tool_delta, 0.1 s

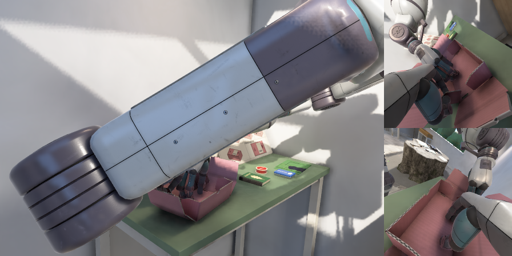R 22 444 987, 0 100 1, -55 1 -83, 49, tips 21 22 153, 30 91 154, 6 93 154. L -77 411 905, -31 93 20, -52 2 -86, 0, tips 23 -47 132, 28 -65 136, 9 -56 79. Base. Camera 1267, 1 21 98, 100 -3 0

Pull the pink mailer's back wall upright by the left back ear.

R501497517502500500502t500501500i500504501m500501501 L512500504500498500500t504480488i505521485m500500500
